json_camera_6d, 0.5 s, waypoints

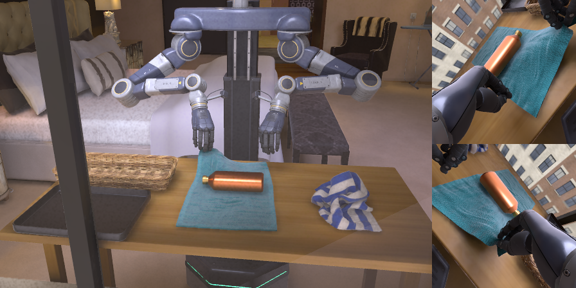R -30 9 1447, 1 93 36, 24 35 -90, 0, tips 14 41 125, 21 56 126, 2 55 127, -13 47 121, -28 49 109. L 181 19 1420, 1 93 37, 50 -32 81, 0, tips 12 -50 120, 23 -46 124, 3 -55 126, -13 -51 122, -27 -53 109. Base. Camera 617, -1 -93 -36
{"right": {"position": [-0.030, 0.009, 1.447], "rotation": [0.971, -0.096, 0.219, 0.239, 0.352, -0.905], "gripper": 0.000, "thumb": [0.014, 0.041, 0.125], "index": [0.021, 0.056, 0.126], "middle": [0.002, 0.055, 0.127], "ring": [-0.013, 0.047, 0.121], "little": [-0.028, 0.049, 0.109]}, "left": {"position": [0.181, 0.019, 1.420], "rotation": [-0.867, -0.174, 0.466, 0.498, -0.322, 0.805], "gripper": 0.000, "thumb": [0.012, -0.050, 0.120], "index": [0.023, -0.046, 0.124], "middle": [0.003, -0.055, 0.126], "ring": [-0.013, -0.051, 0.122], "little": [-0.027, -0.053, 0.109]}, "base": [0.000, 0.000, 0.000]}

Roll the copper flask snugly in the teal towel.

{"right": {"position": [-0.030, 0.010, 1.448], "rotation": [0.971, -0.096, 0.219, 0.239, 0.352, -0.905], "gripper": 0.000, "thumb": [0.017, 0.064, 0.116], "index": [0.020, 0.043, 0.121], "middle": [0.004, 0.044, 0.122], "ring": [-0.013, 0.047, 0.121], "little": [-0.028, 0.049, 0.109]}, "left": {"position": [0.158, 0.055, 1.441], "rotation": [-0.941, -0.112, 0.320, 0.339, -0.318, 0.885], "gripper": 0.049, "thumb": [0.013, -0.014, 0.123], "index": [0.024, -0.080, 0.126], "middle": [0.004, -0.079, 0.126], "ring": [-0.013, -0.079, 0.122], "little": [-0.028, -0.081, 0.109]}, "base": [0.000, 0.000, 0.000]}
